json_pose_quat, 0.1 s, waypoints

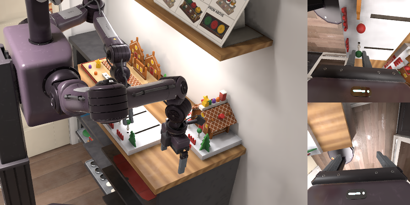R 363 -400 191, 0 0 -100, 0 -100 0, 110. L 361 -45 87, 4 -34 -94, 100 10 0, 20. Base. Camera -205 -1249 1169, 40 70 -59, 89 -45 6
{"right": {"position": [0.363, -0.400, 0.191], "rotation": [0.001, -1.000, 0.000, 0.001], "gripper": 0.110}, "left": {"position": [0.361, -0.045, 0.087], "rotation": [0.130, 0.662, 0.729, -0.116], "gripper": 0.020}, "base": [0.000, 0.000, 0.000]}

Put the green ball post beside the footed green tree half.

{"right": {"rotation": [0.000, -1.000, 0.000, 0.001]}, "left": {"position": [0.360, -0.044, 0.077], "rotation": [0.129, 0.662, 0.729, -0.116], "gripper": 0.000}}
